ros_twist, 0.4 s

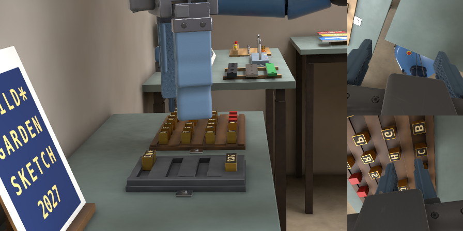R 458 -366 887, 1 1 -100, 97 -26 0, 28. L 550 265 1028, 0 0 -100, 0 -100 0, 94. Base. Camera 630 779 1125, -13 -97 -22, -99 14 -5

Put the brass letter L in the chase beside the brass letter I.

right_twist: {linear: {x: -0.084, y: -0.209, z: -0.005}, angular: {x: 0.00, y: 0.02, z: 0.00}}
right_gripper: {position: 0.028}
left_twist: {linear: {x: 0.000, y: 0.000, z: 0.000}, angular: {x: 0.00, y: 0.00, z: 0.00}}
left_gripper: {position: 0.094}
cmd_vel: {linear: {x: 0.000, y: 0.000}, angular: {z: 0.000}}
